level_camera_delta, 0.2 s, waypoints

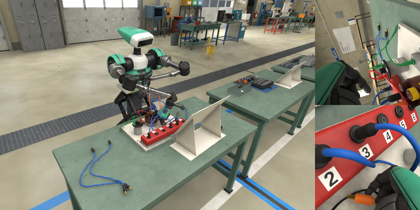R 86 863 1305, -2 89 45, -59 35 -73, 21, tips 15 22 124, 15 72 125, 6 44 74, -10 40 66, -21 39 60. L -65 727 1384, 47 46 -75, 83 5 55, 15, tips 15 -26 125, 15 -67 125, 7 -44 74, -10 -41 66, -22 -39 60. Base. Camera 917, 2 48 88, 100 -4 0

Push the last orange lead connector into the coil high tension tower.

R497499496500495495501t500500500i500500500m500501500r500500500l500500500 L500500500500500500501t500500500i500500500m500500500r500500499l500500499 B500500500
